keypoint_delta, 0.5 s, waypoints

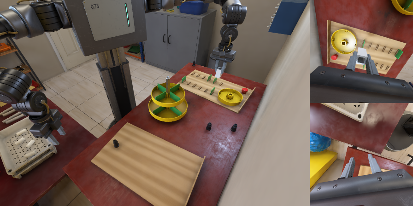R -438 538 387, 0 100 0, 11 0 99, 40. L 352 485 788, 1 100 -1, -77 2 64, 26. Base. Camera 679, -3 68 74, 100 5 0

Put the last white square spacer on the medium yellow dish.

R500500500500500500500500500 L324429431518499486475500516 B500500500
